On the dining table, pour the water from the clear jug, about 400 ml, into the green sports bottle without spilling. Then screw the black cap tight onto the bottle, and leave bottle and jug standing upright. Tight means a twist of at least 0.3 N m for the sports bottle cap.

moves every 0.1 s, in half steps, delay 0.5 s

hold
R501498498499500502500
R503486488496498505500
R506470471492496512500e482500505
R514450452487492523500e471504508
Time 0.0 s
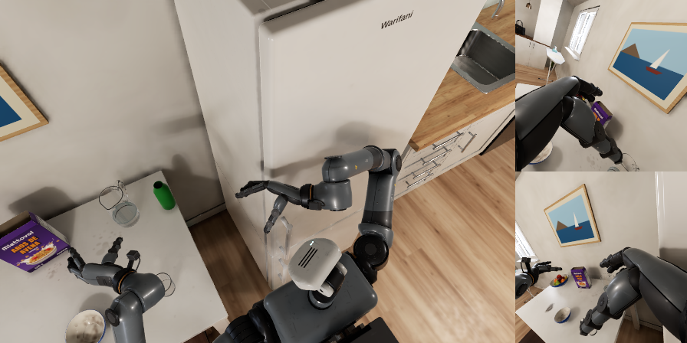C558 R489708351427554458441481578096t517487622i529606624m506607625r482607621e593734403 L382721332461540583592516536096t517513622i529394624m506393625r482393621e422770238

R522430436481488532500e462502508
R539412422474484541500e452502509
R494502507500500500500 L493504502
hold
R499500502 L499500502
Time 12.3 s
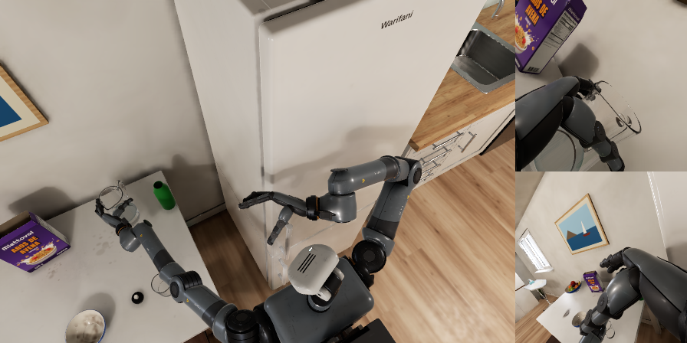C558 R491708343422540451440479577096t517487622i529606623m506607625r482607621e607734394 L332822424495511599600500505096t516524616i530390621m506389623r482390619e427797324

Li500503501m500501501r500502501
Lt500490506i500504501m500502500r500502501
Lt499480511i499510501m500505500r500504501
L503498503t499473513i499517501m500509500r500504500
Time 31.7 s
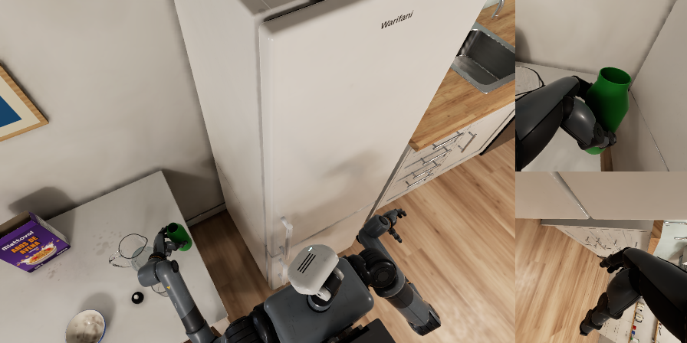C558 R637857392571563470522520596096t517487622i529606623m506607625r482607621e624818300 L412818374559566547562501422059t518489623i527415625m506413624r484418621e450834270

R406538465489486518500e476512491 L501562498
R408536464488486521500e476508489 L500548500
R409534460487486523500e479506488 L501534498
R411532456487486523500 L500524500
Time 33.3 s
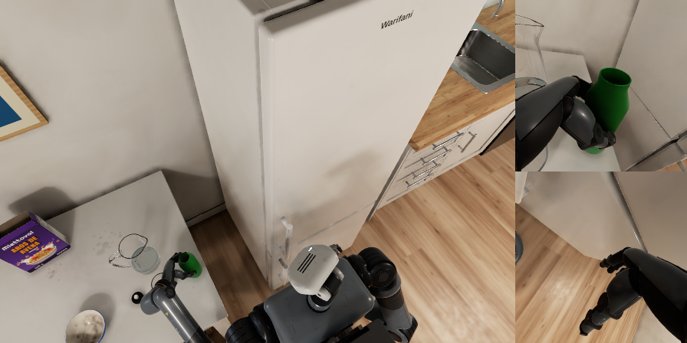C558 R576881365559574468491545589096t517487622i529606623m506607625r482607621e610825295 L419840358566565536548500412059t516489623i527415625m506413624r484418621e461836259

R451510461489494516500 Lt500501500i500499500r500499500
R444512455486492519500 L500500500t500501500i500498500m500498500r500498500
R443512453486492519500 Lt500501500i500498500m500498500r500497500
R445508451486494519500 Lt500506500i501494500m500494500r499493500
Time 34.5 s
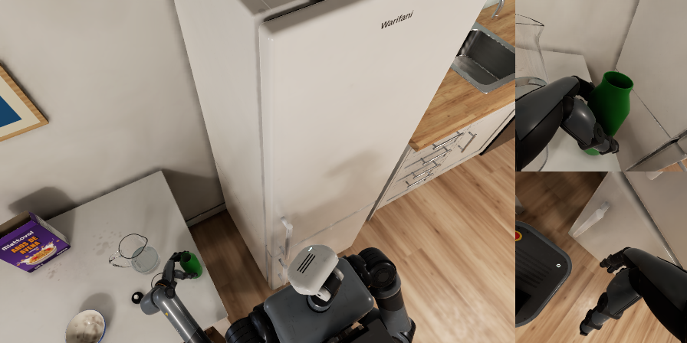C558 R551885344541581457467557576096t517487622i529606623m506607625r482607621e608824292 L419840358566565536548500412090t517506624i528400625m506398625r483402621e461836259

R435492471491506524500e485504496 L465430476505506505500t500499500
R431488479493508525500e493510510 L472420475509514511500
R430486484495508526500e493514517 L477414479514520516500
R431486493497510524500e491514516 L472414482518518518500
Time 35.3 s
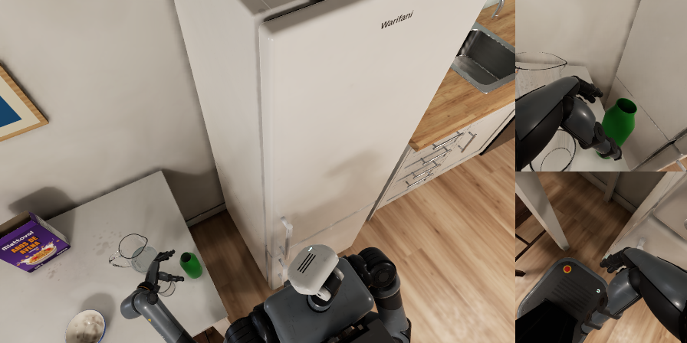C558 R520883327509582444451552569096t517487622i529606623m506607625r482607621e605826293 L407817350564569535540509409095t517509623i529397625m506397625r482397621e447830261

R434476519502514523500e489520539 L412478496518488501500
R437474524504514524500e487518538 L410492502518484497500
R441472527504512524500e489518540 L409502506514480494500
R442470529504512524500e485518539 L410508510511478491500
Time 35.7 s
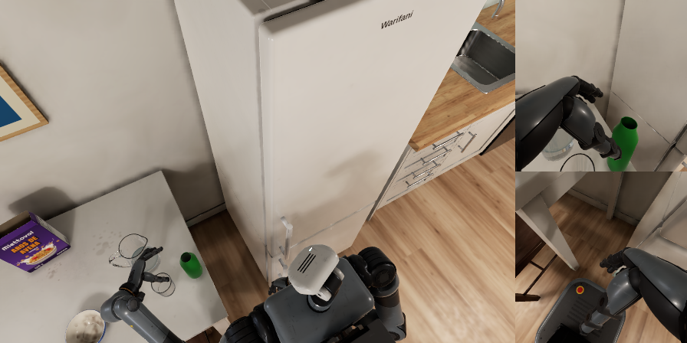C558 R506880328492582444449545573096t517487622i529606623m506607625r482607621e603830300 L397803347560569541533525409095t517509623i529397625m506397625r482397621e438826265

R441468531504512522500e484516541 L411512514509476490500
R443464532506512522500e481514538 L410516518507474490500
R447464533506512522500e484514541 L411520521503474488500
R451462534506512522500e483512539 L412520523501476488500
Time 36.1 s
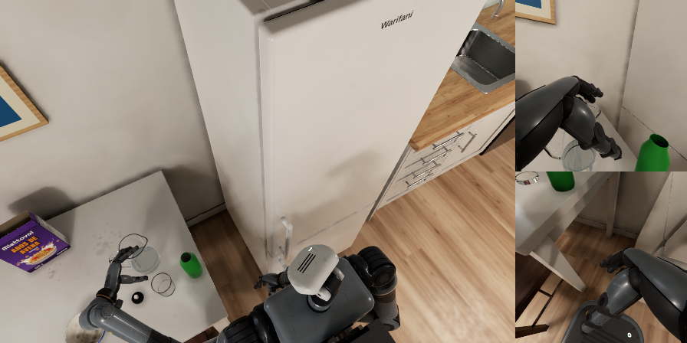C558 R491874333472581448450534580096t517487622i529606623m506607625r482607621e600835308 L377799347556561556542537417095t517509623i529397625m506397625r482397621e432822271

R450460536506512522500e480510540 L416522526498476485500
R452458536506512522500e477510537 L420522527496476484500
R455456535506510522500e479508544 L425520529494476486500
R458456532507508521500e481506553 L436516528493480488500
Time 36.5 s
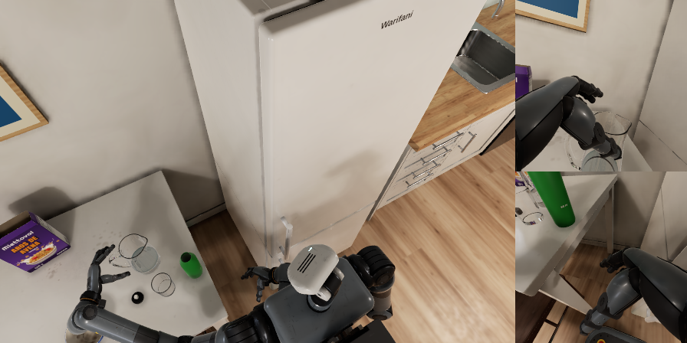C558 R478867340455577454452522585096t517487622i529606623m506607625r482607621e596838317 L357801351550553569559538428095t517509623i529397625m506397625r482397621e426817277

R462458531507508521500e480504542 L448512523493484490500
R470468525506508516500e484502533 L462510518494488492500
R479478517503506511500e489500530 L473508513495490495500
R490488507502502507500e495500519 L488504507
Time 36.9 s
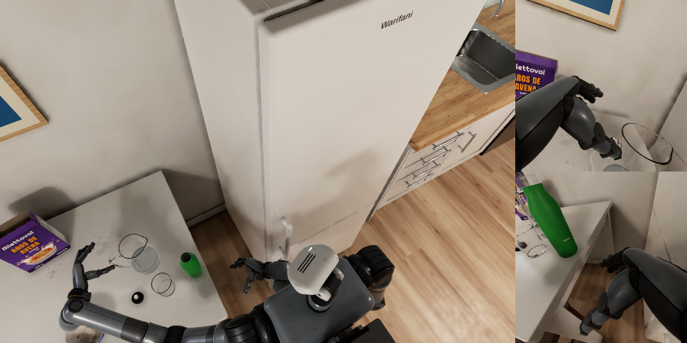C558 R466858349439570463458511590096t517487622i529606623m506607625r482607621e592840326 L339805356544548576573530439095t517509623i529397625m506397625r482397621e419808284

R498496501501500502500
hold
hold
Lt500499501
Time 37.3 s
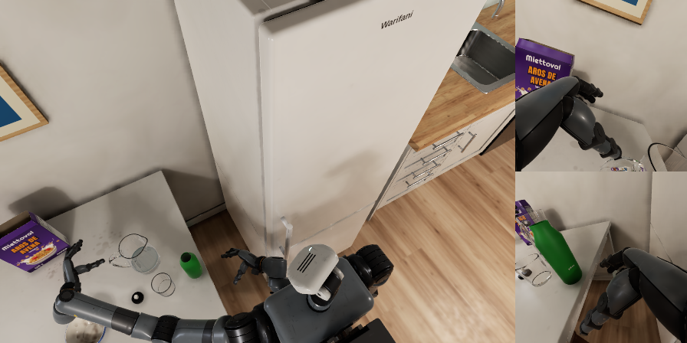C558 R458850355428563470462501593096t517487622i529606623m506607625r482607621e588841335 L328807361539548578581522446095t517509623i529397625m506397625r482397621e415800290

L500500500t515492502i501493497m500497500
Lt546464497i502482492m500483497r499492498
Lt558436480i504469481m500465489r498480493
Lt539417460i503472479m500458480r497472487
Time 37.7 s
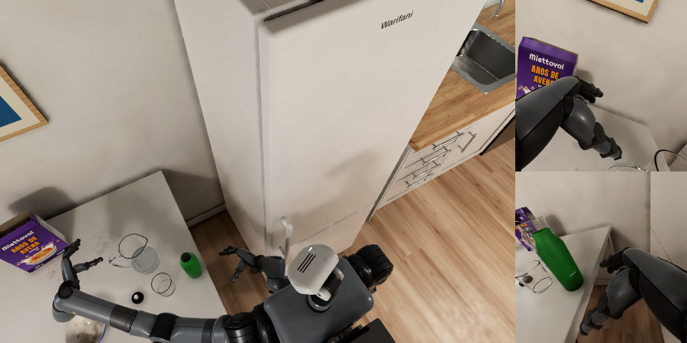C558 R457849356427562471463500593096t517487622i529606623m506607625r482607621e588841336 L327807361538549579582521447095t517509623i529397625m506397625r482397621e415800290

Lt499422455i502481484m500470481r497473483
Lm500487489r498483487
Li500496496m500495494r499488489
Lt490493497i499505503m500501501r499494494
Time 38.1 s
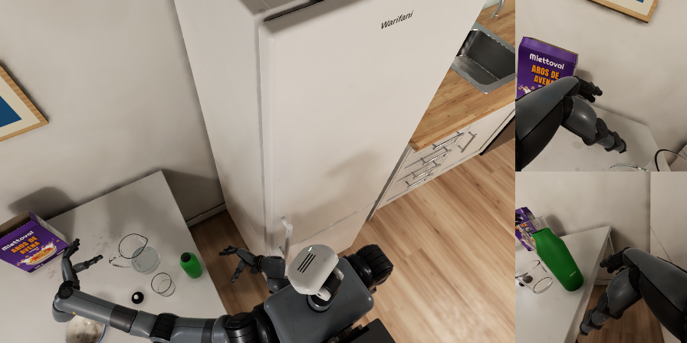C558 R457849356427562471463500593096t517487622i529606623m506607625r482607621e588841336 L327808361538549579582521447087t550489624i530384619m506386624r482392620e415800290

Lt498499500i497527512m500519512r501507505
Lt503503503i495547508m500544516r503532515
Li496545499m500554505r505552510
Lt503504503i497530492m500543495r504545499
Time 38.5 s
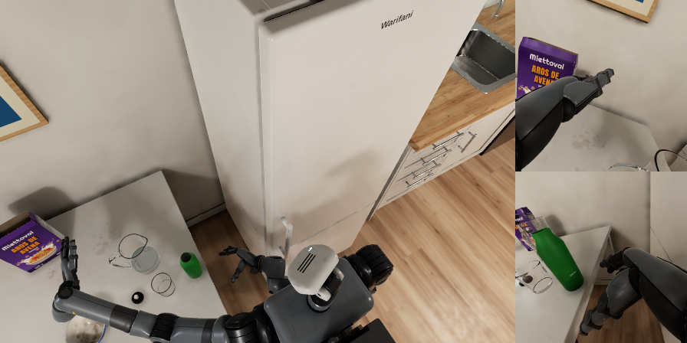C558 R457849356427562471463500593096t517487622i529606623m506607625r482607621e588841336 L327808361538549579582521447031t567402576i533361601m506349604r479362603e415800290

Lm500523493r502528494
Lt502502501m500509497
Lt502502501r501506497
L502502501
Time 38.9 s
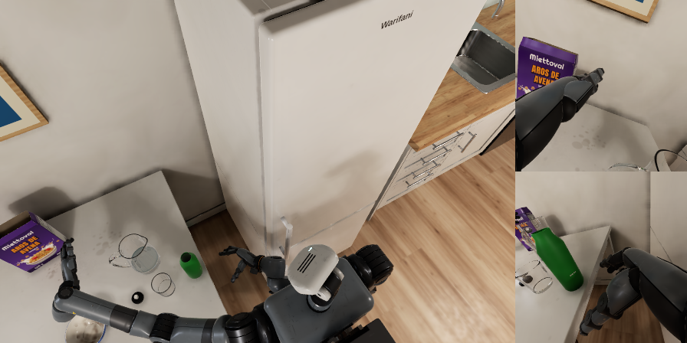C558 R457849356427562471463500593096t517487622i529606623m506607625r482607621e588841336 L327807361538549579582521447000t564401577i529399613m506382618r481380612e415800290

L508508502498502499500
L515518504499504498500
L526530509497506497500
L536540514495508496500
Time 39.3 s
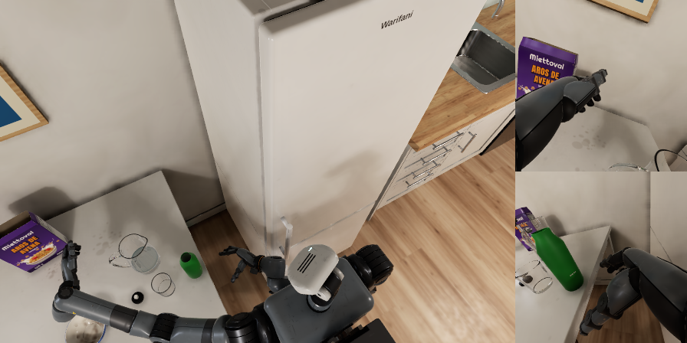C558 R457849356427562471463500593096t517487622i529606623m506607625r482607621e588841336 L327808361538549579582521447000t566404579i527419605m506414611r484418608e415800290

L541548516495510496500
L544550514495510496500
L544546512497508497500
L543536510497506497500
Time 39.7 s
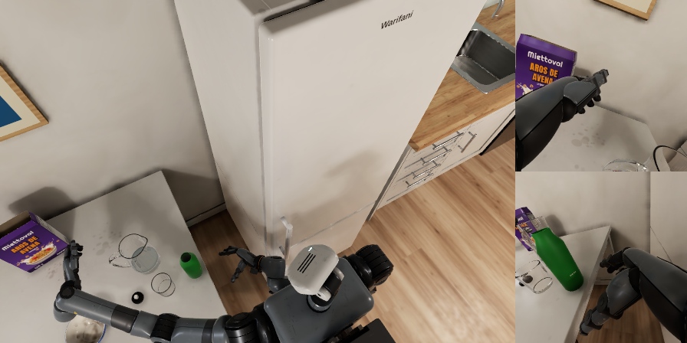C558 R457849356427562471463500593096t517487622i529606623m506607625r482607621e588841336 L329810362540549577582519445000t567405580i527419605m506415611r484421605e416803289

L542530506
L541524503
L539522503500502500500
L537520502
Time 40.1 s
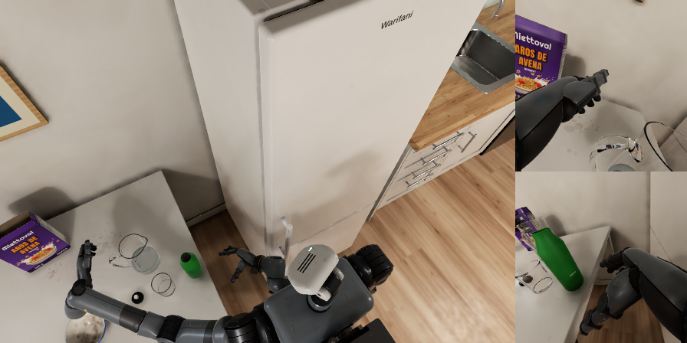C558 R457849356427562471463500593096t517487622i529606623m506607625r482607621e588841336 L338821365546551572578515439000t567405580i527419605m506415611r484421605e421810288

L531516500
L525512501
hold
hold
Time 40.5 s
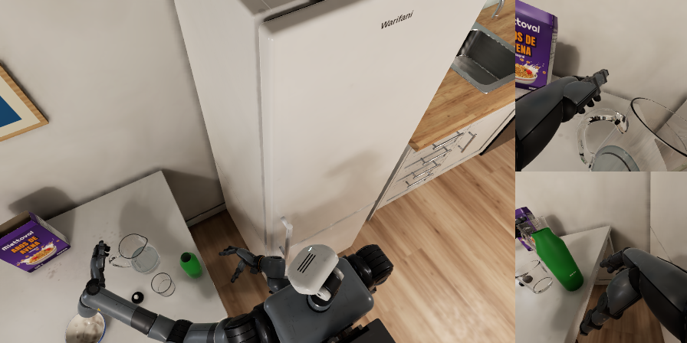C558 R457849356427562471463500593096t517487622i529606623m506607625r482607621e588841336 L348827366548551571577514438000t567405580i527419605m506415611r484421605e427818286

L500500500
hold
Li499507496m500509496r501508497
Li499513493m500515492r501514493
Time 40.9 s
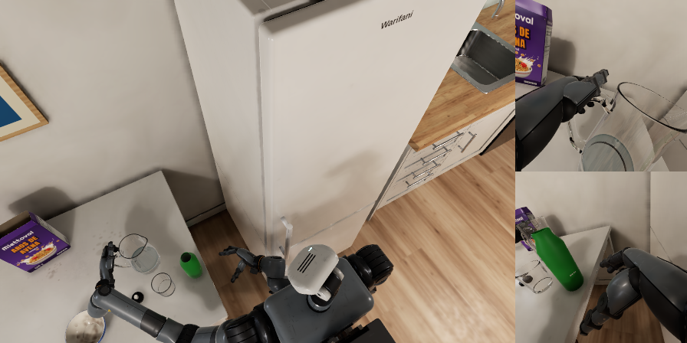C558 R457849356427562471463500593096t517487622i529606623m506607625r482607621e588841336 L354831367549551570576514437000t567405580i527419605m506415611r484421605e431822284

L501500502i499512493m500514492r501513492
L501500504i499511492m500512491r501512491
Li499509491m500511490r501510490
L501500502i499508491m500510490r501509490
L501500502i500507490m500508489r500507489
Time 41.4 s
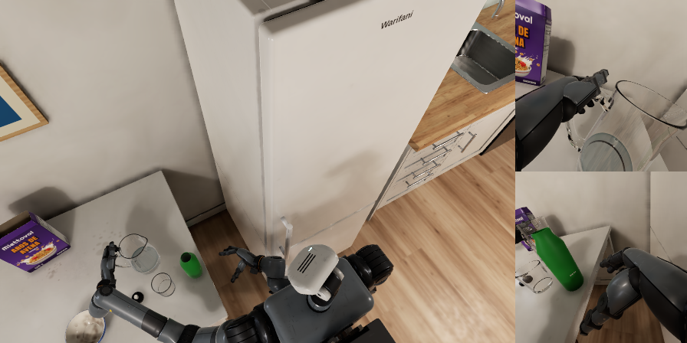C558 R457849356427562471463500593096t517487622i529606623m506607625r482607621e588841336 L354831367549551570576514437000t567405580i527424603m506420609r485425603e431822284

Li500506490m500507489r500506489
Li500506490m500507489r500506489
Li500506489m500507488r500506489
Li500506489m500506488r500499502
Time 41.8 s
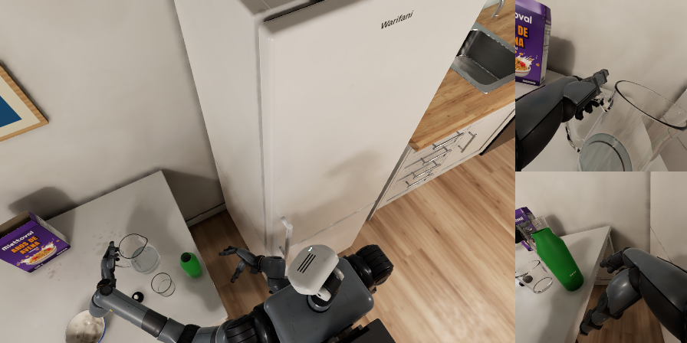C558 R457849356427562471463500593096t517487622i529606623m506607625r482607621e588841336 L354830367549551570576514437000t567405580i526438591m506437596r486441591e431822284

Li500500501m500499500r500500501
Li500500499m500499500r500500499
L500498500i500500499m500500499r500500499
L500492500i500500499m500500498r500500498
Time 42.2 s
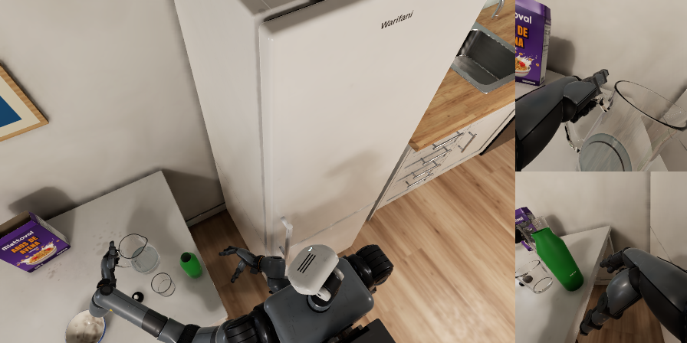C558 R457849356427562471463500593096t517487622i529606623m506607625r482607621e588841336 L354830367549551570576514437000t567405580i525446578m506447582r486450577e431822284

L500480500i500500498m500500498r500500498
L498466499m500500498
R502498501 L498454499502500499500t497498499i500500498r500501498
L495446496504500493500t496498499i500500498m500500498r500500498
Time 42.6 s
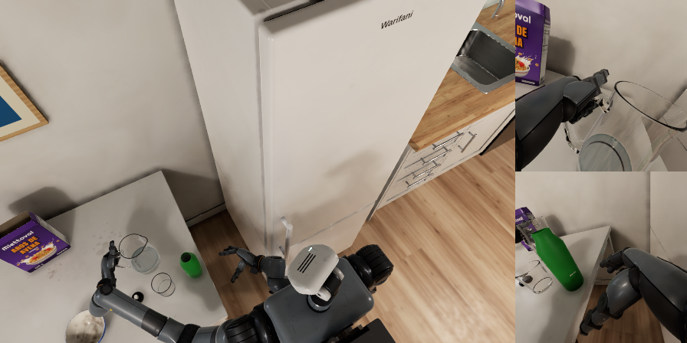C558 R457849356427562471463500593096t517487622i529606623m506607625r482607621e588841336 L354830367549551570576514437000t568406580i525449574m506448577r486451576e431822284

L491444493506500487500t496498499i500500497m500500497r500501498
L489450495506500485500t496498499r500501498
L491458495504500485500t495498499m500500497r500501498
L497464497504500487500t495498499i500499495m500500497r500500498
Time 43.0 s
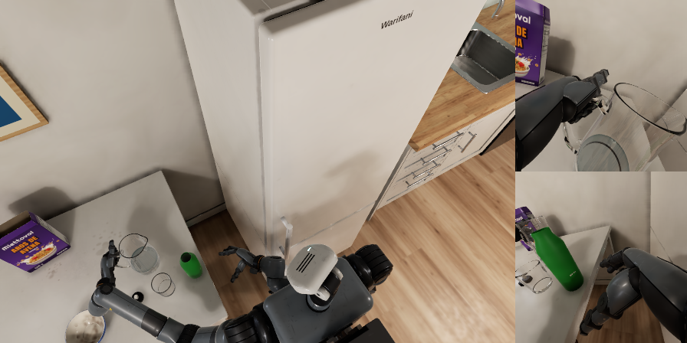C558 R457849356427562471463500593096t517487622i529606623m506607625r482607621e588841336 L354827368550551570576513437000t567405580i525450574m506449574r486451574e430822284

R504498499 L499472496503500490500r500500498
L501484496t497499500m500500497r500500498
Lr500500498
Lm500500498r500500498
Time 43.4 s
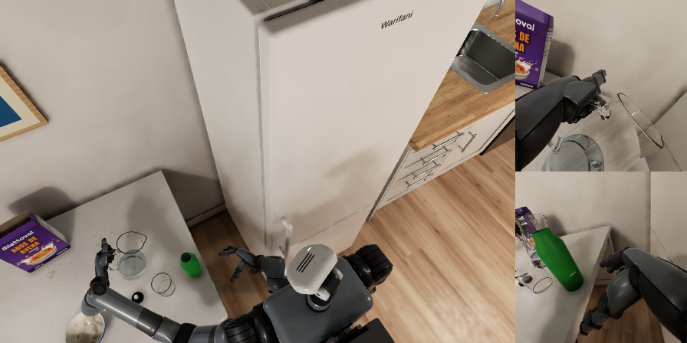C558 R457849356427562471463500593096t517487622i529606623m506607625r482607621e588841336 L352818367554543572577508437000t562403578i525452576m506449571r486451572e427818285

Lm500500497r500500498
Lr500500498
Lr500500498
L503490497m500500497r500500498
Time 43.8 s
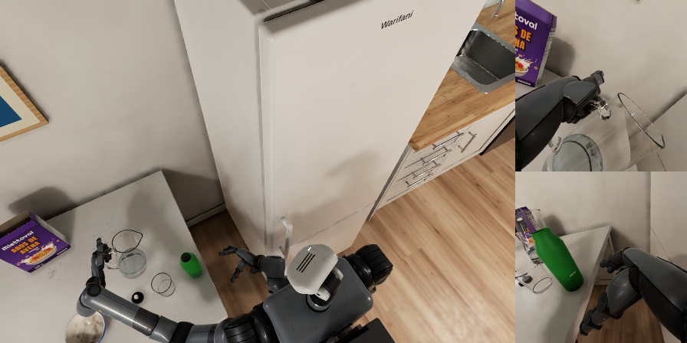C558 R457849356427562471463500593096t517487622i529606623m506607625r482607621e588841336 L351815366557538573578505437000t558401578i525452575m506449567r486451570e426817285

L505488497r500500498
Li500499495r500500498
Lm500500497r500500498
L503492497499500498500r500500498
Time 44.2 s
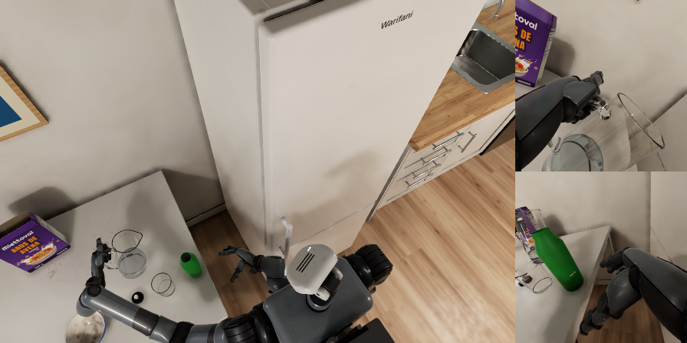C558 R457849356427562471463500593096t517487622i529606623m506607625r482607621e588841336 L351815367556538573578505437000t557401578i525452575m506450565r486450568e426817285

Li500499495r500500498
Lm500500497
R504490499e500492500 L502484499r500500498e500492500
R504478499e500478500 L502470499i500499495e500480500
